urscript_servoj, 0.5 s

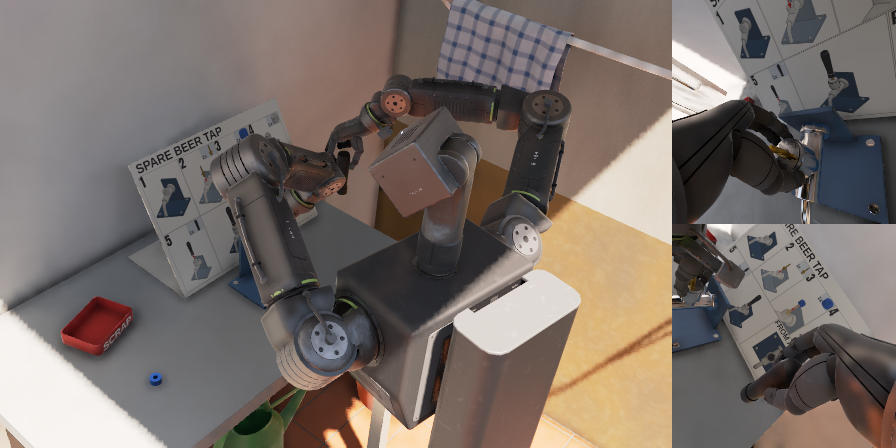R joints -49 121 55 104 108 -49 1, 534 -237 220, 0 0 -100, 79 61 0, 21, tips 14 23 104, 21 56 106, 5 56 105, -8 36 47, -18 35 43. L joints 121 -8 -127 89 99 -80 135, 503 -26 123, -1 0 -100, -64 -77 1, 31, tips 12 -16 105, 20 -61 105, 5 -60 105, -8 -35 48, -18 -34 44. Torso joints 696. Base. Camera -521 727 1130, 59 -54 -60, -63 -77 6
servoj([-0.8621, 2.1077, 0.9537, 1.8216, 1.8894, -0.8570, 0.0200]) # right
rq_move(190) # right
set_thumb([0.014, 0.023, 0.104]) # right
set_index([0.021, 0.056, 0.106]) # right
set_middle([0.005, 0.056, 0.105]) # right
set_ring([-0.008, 0.036, 0.047]) # right
set_little([-0.018, 0.035, 0.043]) # right
servoj([2.1183, -0.1331, -2.2092, 1.5499, 1.7284, -1.4004, 2.3582]) # left
rq_move(156) # left
set_thumb([0.012, -0.016, 0.105]) # left
set_index([0.020, -0.061, 0.105]) # left
set_middle([0.005, -0.060, 0.105]) # left
set_ring([-0.008, -0.035, 0.048]) # left
set_little([-0.018, -0.034, 0.044]) # left
set_torso([0.696])
set_base([0.000, 0.000, 0.0000])

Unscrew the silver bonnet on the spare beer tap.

servoj([-0.8626, 2.1085, 0.9543, 1.8207, 1.8905, -0.8566, 0.0197]) # right
rq_move(238) # right
set_thumb([0.014, 0.030, 0.103]) # right
set_index([0.020, 0.052, 0.105]) # right
set_middle([0.005, 0.051, 0.104]) # right
set_ring([-0.008, 0.036, 0.048]) # right
servoj([2.1411, -0.1964, -2.2610, 1.4814, 1.8437, -1.4118, 2.4103]) # left
rq_move(203) # left
set_thumb([0.017, -0.037, 0.100]) # left
set_index([0.018, -0.050, 0.103]) # left
set_middle([0.005, -0.050, 0.102]) # left
set_ring([-0.009, -0.035, 0.047]) # left
set_little([-0.018, -0.035, 0.043]) # left
set_base([0.000, 0.000, 0.0002])
